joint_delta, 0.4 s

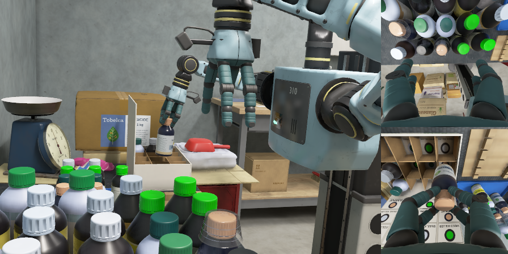R joints 103 114 -88 121 92 -87 -85, 348 -485 985, 30 3 -95, -4 100 1, 12, tips 19 -14 130, 19 14 130, -19 12 130, -19 -12 130. L joints 144 66 -110 111 -59 110 -44, 372 288 1137, 0 0 -100, 0 -100 0, 112, tips 19 66 131, 19 -66 131, -19 -66 131, -19 66 131. Torso joints 651. Base. Camera 570 913 1226, -21 -96 -18, -98 21 6

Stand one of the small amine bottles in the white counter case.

R501520509290505479272488t499507497i500486494m500489495r500512495 L501499500498500501499500 T499
